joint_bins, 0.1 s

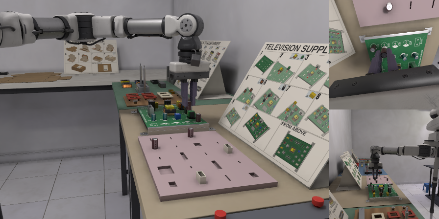R joints -69 93 90 95 87 90 46, 742 198 89, 0 0 -100, -95 -32 0, 14. Torso joints 615. Base. Camera 659 -623 279, 1 97 -25, 100 -1 0

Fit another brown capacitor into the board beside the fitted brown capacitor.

128 125 129 128 131 127 132 1 128 128 128 128
